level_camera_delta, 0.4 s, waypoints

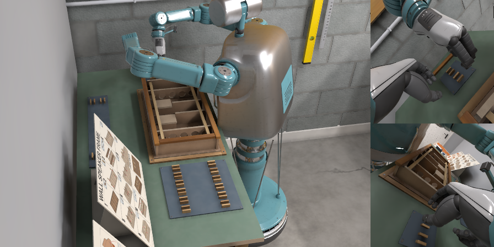R -108 1113 1903, 0 100 -1, 1 -1 -100, 29, tips 15 25 124, 21 69 125, 5 69 126. L -213 1106 1879, 1 100 2, -1 2 -100, 29, tips 15 -25 125, 21 -69 125, 4 -69 125. Base. Camera 1197, 0 61 79, 100 -1 0

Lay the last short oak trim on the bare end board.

R532544613501488500500t500500500i500500500m500500500 L518551622498485501499t500500500i500501501m500500500 B500500500
